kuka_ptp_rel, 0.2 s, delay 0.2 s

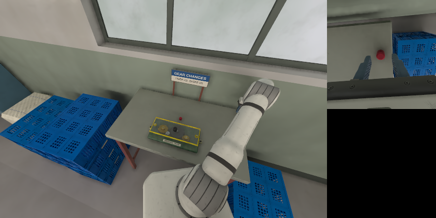R joints 48 64 58 0 58 -23, 539 -524 50, 0 0 -100, -42 -91 0, 44. Torso joints 573. Base. Camera 2 141 753, 67 -8 -74, -11 -99 0

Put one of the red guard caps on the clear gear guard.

PTP_REL {A1 -0.01, A2 0.93, A3 0.27, A4 0.00, A5 -1.21, A6 0.01}
